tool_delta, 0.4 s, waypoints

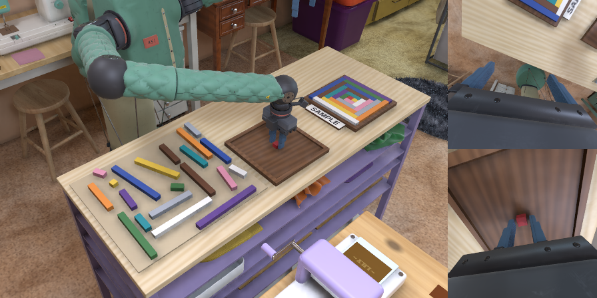R 176 951 1081, -1 100 0, 63 1 -77, 30. L 294 692 1533, 0 100 0, -64 0 -77, 110. Camera 983, 0 67 74, 100 0 0

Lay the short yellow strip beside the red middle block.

R468488449500500498500 L500500500
